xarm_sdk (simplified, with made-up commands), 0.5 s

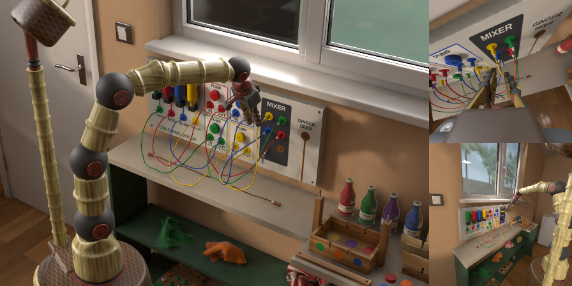R 673 29 314, 44 21 -87, 12 -98 -18, 19. Base. Camera -513 -1530 1346, 47 73 -50, 84 -54 0
arm.set_servo_cartesian([673.0, 29.1, 314.4, -168.5, -27.0, 1.7])
arm.set_gripper_position(124)
base.move(0.0, 0.0, 0.0)

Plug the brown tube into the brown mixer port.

arm.set_servo_cartesian([692.4, -62.9, 288.9, -166.6, -12.4, -15.1])
